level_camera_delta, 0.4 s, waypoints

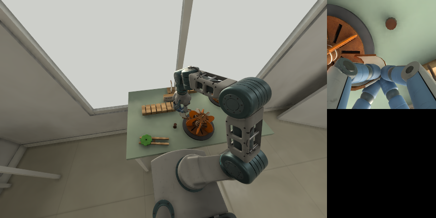R 119 590 441, 9 100 -3, -40 6 91, 5, tips 0 -15 157, 11 0 158, 0 9 159, -14 0 157. Base. Camera 725, 0 80 60, 100 0 0

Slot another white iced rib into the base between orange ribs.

R541515484499499501495t500504498i490500495m500490495r507500497 B500500500
